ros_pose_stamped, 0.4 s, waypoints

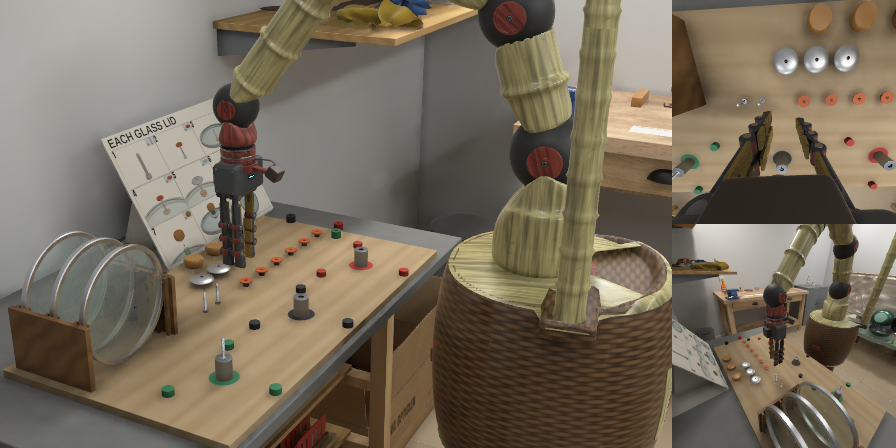R 581 -26 110, -1 1 -100, -17 -98 -1, 38. Base. Camera -52 1391 772, 28 -89 -37, -95 -30 1
pose: {position: {x: 0.5811, y: -0.0264, z: 0.1096}, orientation: {x: -0.996, y: 0.088, z: 0.005, w: 0.005}}
gripper: {position: 0.0380}
base: {forward: 0.0000, left: 0.0000, turn_left: 0.000}

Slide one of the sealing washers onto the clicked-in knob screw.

pose: {position: {x: 0.5945, y: -0.0740, z: 0.0595}, orientation: {x: -0.996, y: 0.088, z: 0.002, w: 0.001}}
base: {forward: 0.0000, left: -0.0001, turn_left: 0.000}
